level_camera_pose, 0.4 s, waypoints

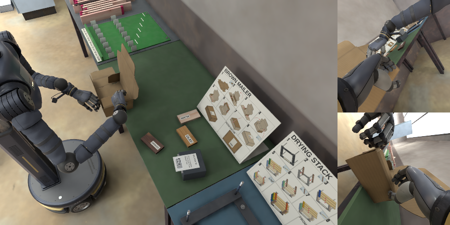R -260 1050 905, 27 70 66, -60 -42 69, 30, tips 15 27 123, 19 73 125, 4 70 125, -12 67 121, -28 69 110. L -433 1089 871, 46 87 -19, -80 50 33, 37, tips 15 -21 124, 21 -73 125, 4 -73 125, -12 -73 122, -25 -71 109. Base. Camera 1933, 0 79 61, 100 0 0
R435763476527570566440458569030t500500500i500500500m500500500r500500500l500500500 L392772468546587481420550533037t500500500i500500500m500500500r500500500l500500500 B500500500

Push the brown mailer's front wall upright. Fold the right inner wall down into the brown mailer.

R435769477547574547449479584031t501497500i502498500m500502500r500504500l500505500 Lr500499500l494493500
